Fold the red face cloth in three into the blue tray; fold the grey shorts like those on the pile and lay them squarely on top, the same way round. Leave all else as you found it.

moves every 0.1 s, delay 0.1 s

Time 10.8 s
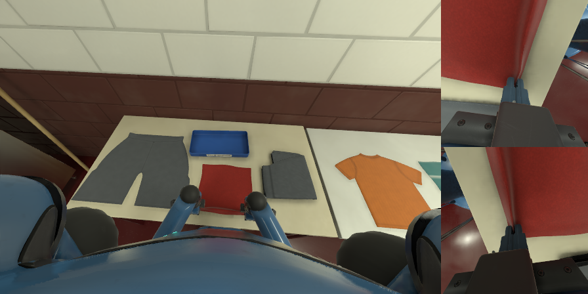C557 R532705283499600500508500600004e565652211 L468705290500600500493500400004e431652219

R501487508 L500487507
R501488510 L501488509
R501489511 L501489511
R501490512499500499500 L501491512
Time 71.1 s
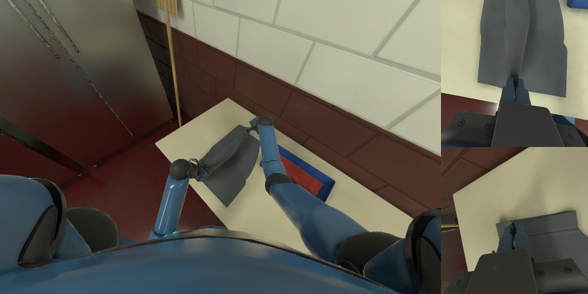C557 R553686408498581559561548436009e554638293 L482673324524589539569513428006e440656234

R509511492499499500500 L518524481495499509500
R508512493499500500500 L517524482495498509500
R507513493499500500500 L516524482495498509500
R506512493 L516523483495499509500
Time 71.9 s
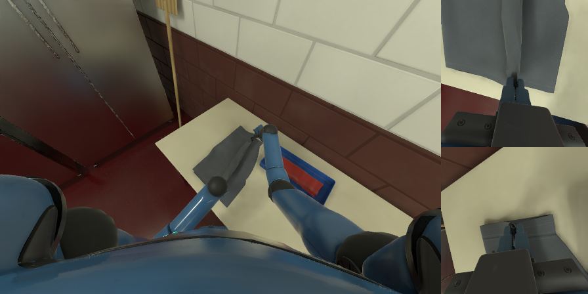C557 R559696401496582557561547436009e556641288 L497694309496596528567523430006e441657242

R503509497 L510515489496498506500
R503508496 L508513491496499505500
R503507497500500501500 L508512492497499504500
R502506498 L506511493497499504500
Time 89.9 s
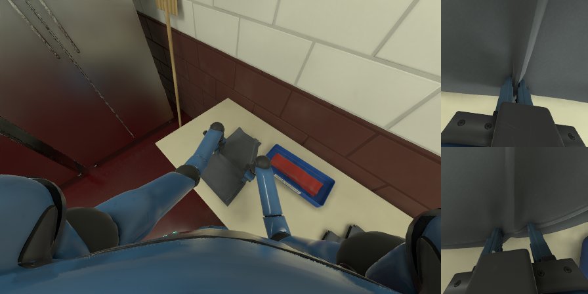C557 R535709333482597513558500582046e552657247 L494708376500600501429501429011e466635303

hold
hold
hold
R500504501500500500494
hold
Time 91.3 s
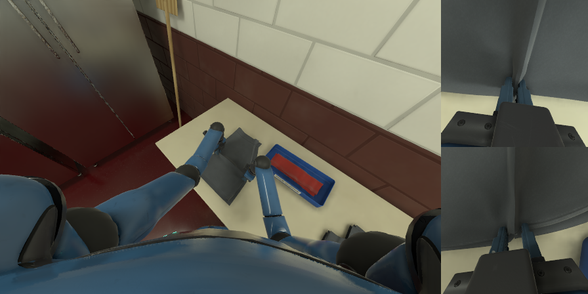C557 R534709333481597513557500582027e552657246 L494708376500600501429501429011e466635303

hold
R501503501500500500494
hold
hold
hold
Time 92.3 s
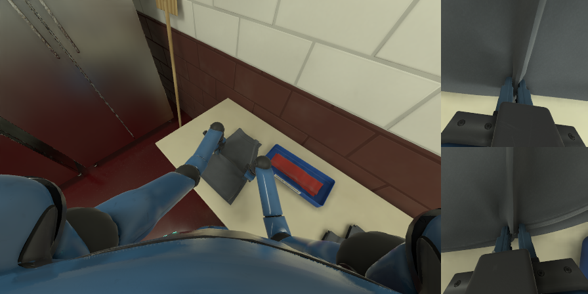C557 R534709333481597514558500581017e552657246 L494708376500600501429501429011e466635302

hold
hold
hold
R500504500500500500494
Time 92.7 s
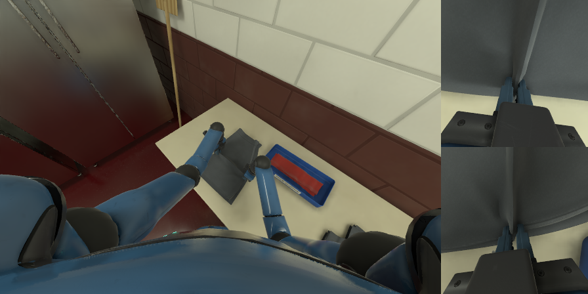C557 R534709333482597513558500581012e552657247 L494708376500600501429501429011e466635303

R500504500500500500494
hold
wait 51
R500499500 L500500500
R500495500499500499500 L500496499
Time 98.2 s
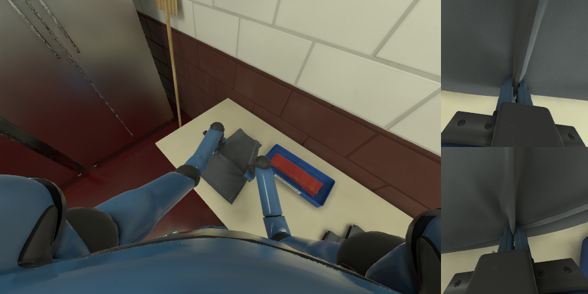C557 R534709333482597514558499581007e552657246 L494708376500600501429501429011e466635302

R500492501500500499500 L499494499500500499500
R500490501501501498500 L499491500
R500488499500501497500 L500488499500501498500
R500486499500501497500 L500486499501501498500
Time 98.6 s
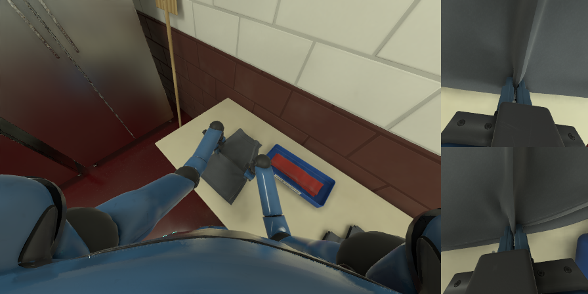C557 R534705333484598514559498581007e552657246 L493705375501600500429501430009e465636300

R500484500501501497500 L500484500501500498500
R499482500502502496500 L500482500501500497500
R500480500503502495500 L500480500501500496500
R500479499505502495500 L500479500501501496500
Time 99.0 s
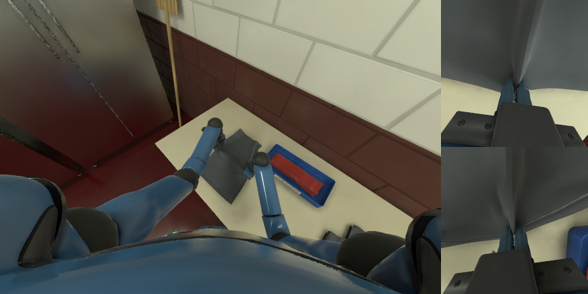C557 R534699333489598515560494580007e551657246 L493699375505600502429505430009e464638299

R500478499506503494500 L499477500501501496500
R500477500506503494500 L500477499502501495500
R500476500506504494500 L500477500502501495500
R500476500507504493500 L500476500502500495500
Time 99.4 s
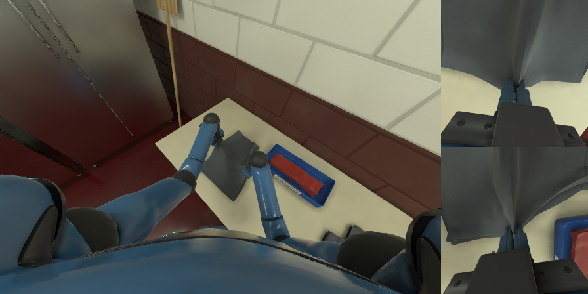C557 R534689333498597524562483577007e551657245 L493689375511599504428511431009e462639297

R500475501507503493500 L499474500502500495500
R500473503507503493500 L497473500502499494500
R500472506506502492500 L495472501502498494500
R500471508505501492500 L494471502502497494500
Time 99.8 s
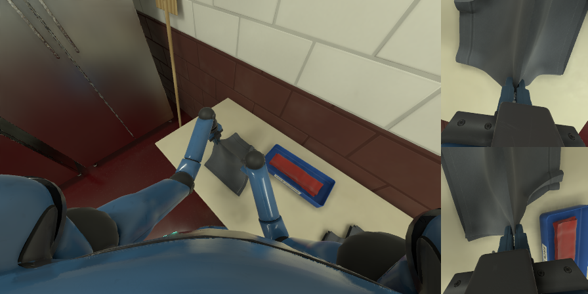C557 R534677334511593535563466570007e550657246 L493676375520598508431520431008e459640296

R500471511505500491500 L493471503502495494500
R500471513504499491500 L492472503502494495500
R500473514503498491500 L491473502502494495500
R501474514503497491500 L490473502502493495500
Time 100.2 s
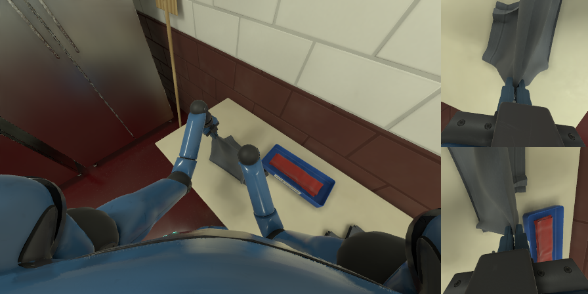C557 R535665338522589540558455568006e547656252 L490665376527596513437527428008e457640297

R500475515502497491500 L490475502502492495500
R500476516502497491500 L490477503503492496500
R499478517503495492500 L490479503503492496500
R499480518503494493500 L489480502502492496500
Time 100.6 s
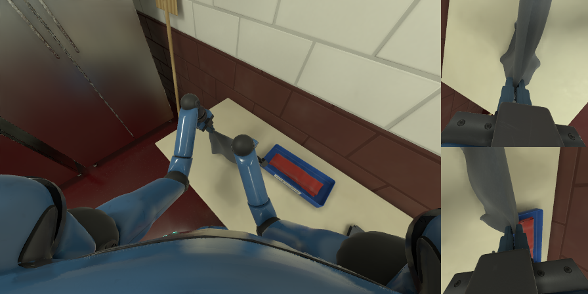C557 R535653346532583545547445569006e541653262 L485653378532592521449535422008e454640298

R499480521503493493500 L488480502502490497500
R498480523503492493500 L488480503502489497500
R498481526503491492500 L487480503502488497500
R497482528502490492500 L486481502503487497500
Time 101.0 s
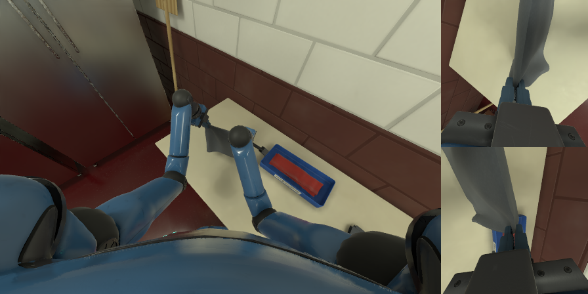C557 R534646354535579551535439571006e539651268 L480646379533590528461540417008e452640298

R496483530500489493500 L486483502503486498500
R494483532499488493500 L486484502503485498500
R493485534498487493500 L487485502503484498500
R493487535498486493500 L487487502503484498500
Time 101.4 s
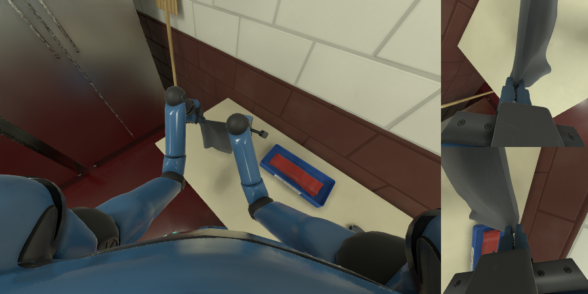C557 R532638368534575557515435575006e536646278 L474638380529588538481544412008e451640298

R492489535498486494500 L489489502503484498500
R490491536497485494500 L489491502503484499500
R489493537498485495500 L490493501503483499500
R487494536499485496500 L491495501503483499500
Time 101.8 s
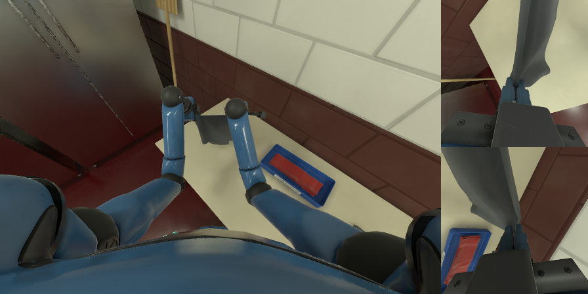C557 R528633386528574561490439579006e533637291 L469633381519585549507549413007e451641297

R486495535500484497500 L493495502503484499500
R486495535502484498500 L494495502503484500500
R486496534503485499500 L495495502503484500500
R485496533504486499500 L496495502503484500500
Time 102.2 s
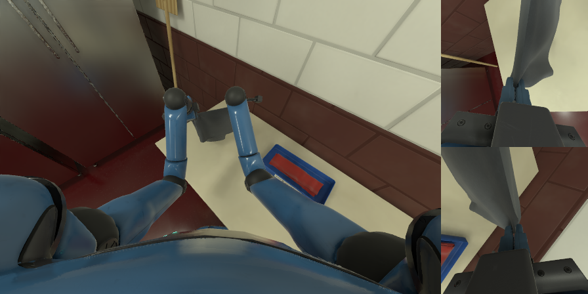C557 R522632399518573566471440575006e533632297 L466632382508583556526552419007e453642296

R485496531504486499500 L497495503502485500500
R484496529504486500500 L497496503502486500500
R485496527503487500500 L498496503502487500500
R485496525503488500500 L499496503502487500500
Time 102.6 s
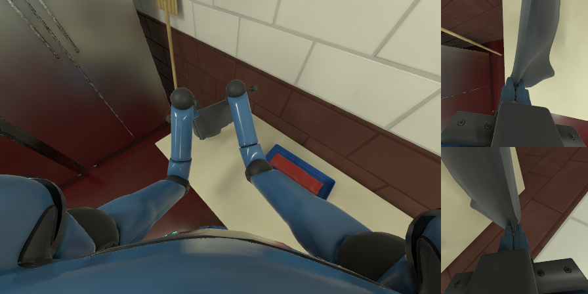C557 R515630413504570571456437564006e533626303 L464630383495581559543555428007e456641296

R486496522503489500500 L500496503501488501500
R488497520503490500500 L500496502501490501500
R489497518502492501500 L501496502502491500500
R489497516502493501500 L501497502502492500500
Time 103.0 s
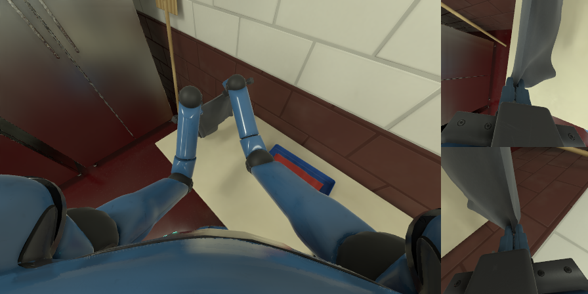C557 R508629425491567573445435552006e533617310 L464628385483579559556557439007e460639297

R489497514502493501500 L500497502501492501500
R490498513502493500500 L500498502501493501500
R491498512502493500500 L501498502501493500500
R492498511502494501500 L501498502501493500500
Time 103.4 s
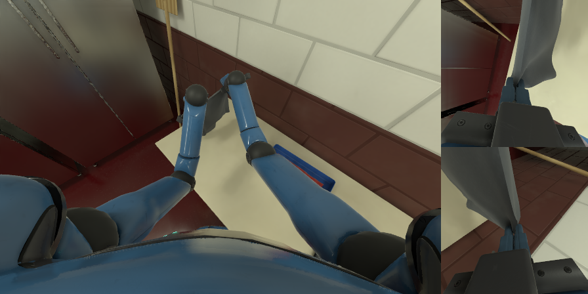C557 R503628431482566573440434545006e533611314 L465628387476578557562558447007e462638299

R493499511501495501500 L501498502501494500500
R493499509501495500500 L501498502500495500500
R496499505
hold
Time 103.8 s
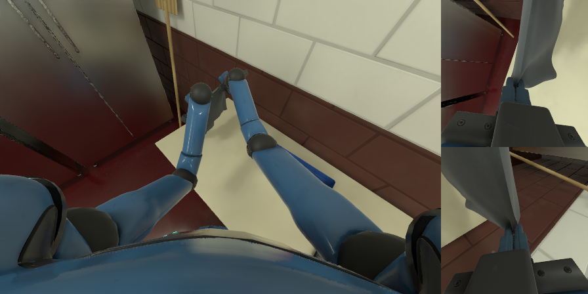C557 R500628435476565572437433539006e533606317 L465628388471578556566558453007e463637300

L500499498
hold
hold
hold
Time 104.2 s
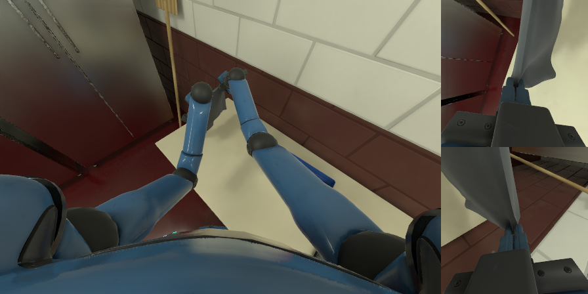C557 R500628436476565572437433539006e533606317 L465628388471578555567558453007e464636300

hold
hold
hold
hold
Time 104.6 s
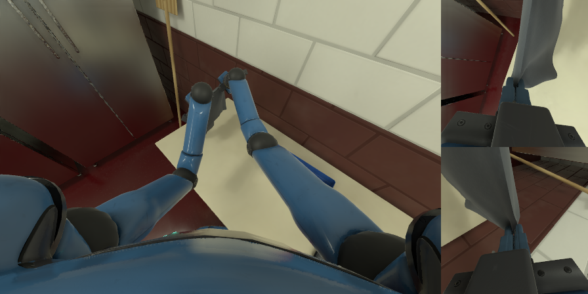C557 R500628436476565572437433539006e533606317 L465628388471578555567558453007e464636300

hold
hold
hold
hold
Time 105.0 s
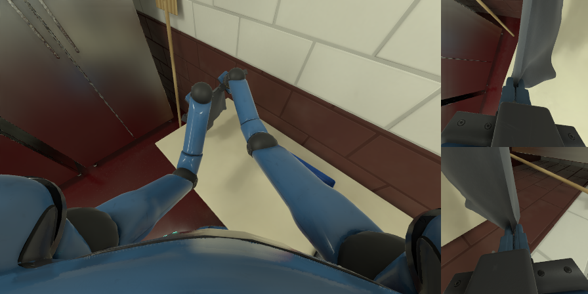C557 R500628436476565572437433539006e533606317 L465628388471578555567558453007e464636300

hold
hold
hold
hold
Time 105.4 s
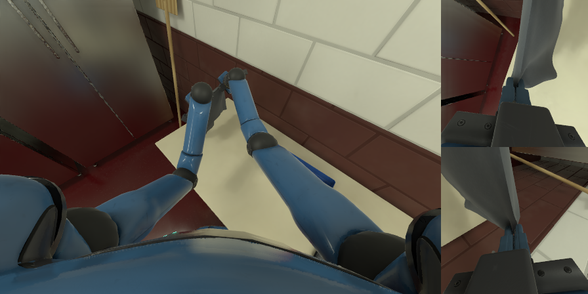C557 R500628436476565572437433539006e533606317 L465628388471578555567558453007e464636300

hold
hold
hold
hold
hold
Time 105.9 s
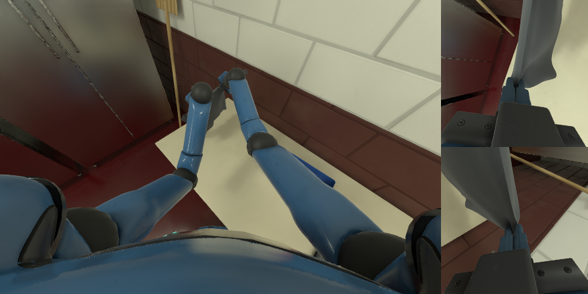C557 R500628436476565572437433539006e533606317 L465628388471578555567558453007e464636300

hold
hold
B498499500
B492497498
B483493496
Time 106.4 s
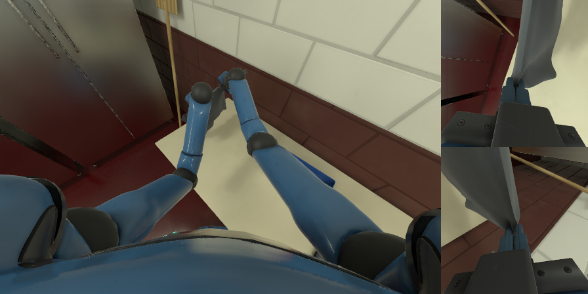C557 R500628435476565572437433539006e533606316 L465628388471578555567558453007e464636299

B475490495
B467487494
B460484492
B454481490
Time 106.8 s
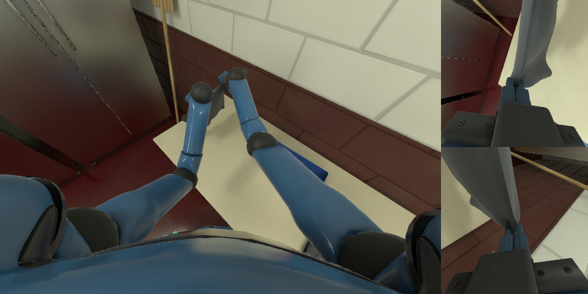C557 R500628435476565572437433539006e532606318 L465628388471578555567558453007e463636302

B449479489
B444478488
B440477488
B438476487
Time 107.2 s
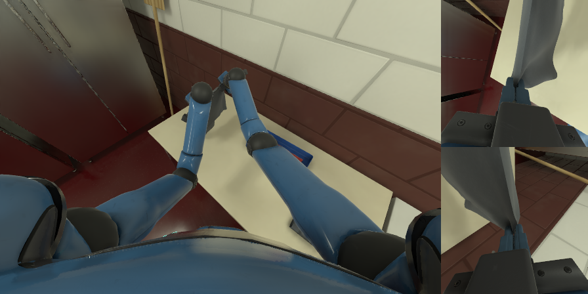C557 R500628435476565572437433539006e533606316 L465628388471578555567558453007e463636299

R500497497 B436475487
B436475487
B437475487
B439475487
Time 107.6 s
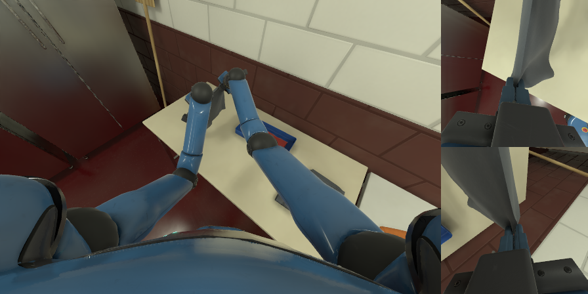C557 R500627436476565572437433539006e533606317 L465627388471578555567558453007e463637301

B442477488
B446479488
B451481489
B457482491
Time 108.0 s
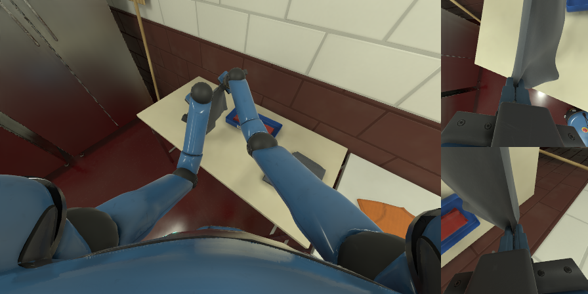C557 R500627436476565572437433539006e533606318 L465627388471578556566558453007e463637301

B463485493
B471488494
L499501502500500500500 B478492495
B487495497
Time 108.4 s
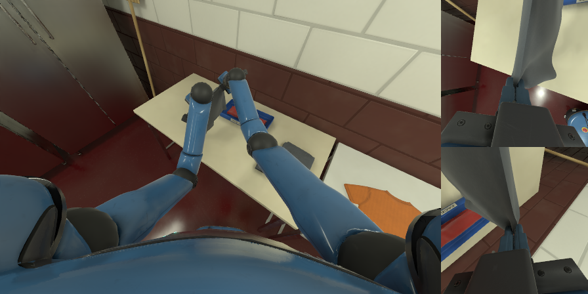C557 R500627436476564573437433539006e532606318 L465627388471578556567558453007e463637301

B494497499
B498495500
B497489500
B494480499
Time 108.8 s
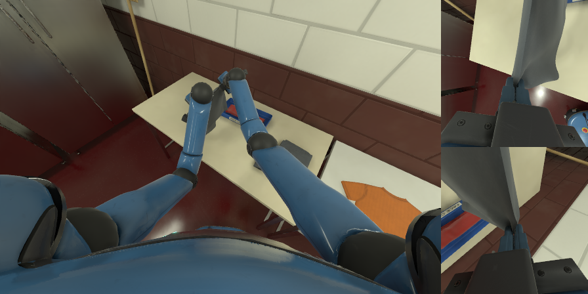C557 R500628435476565572436433539006e533606317 L465628388471578555567558453007e464637300

B491472498
B488465498
B486459499
B485454499
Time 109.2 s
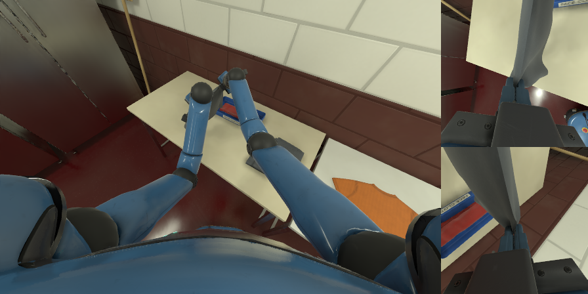C557 R500628436476565572437433539006e531606318 L465628388471578555567558453007e461637301

B484451498
B484448498
B483447498
B483448498
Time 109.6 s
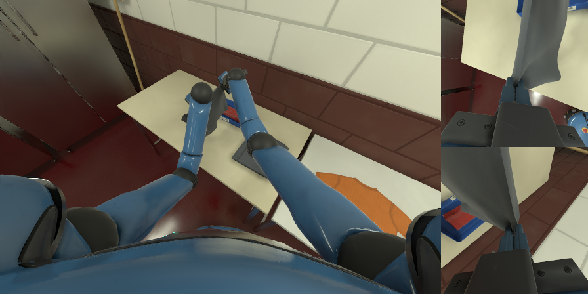C557 R500628435476565572437433539006e533606316 L465628388471578555567558453007e464637300

B483450497
B485453498
B486457498
B488463499
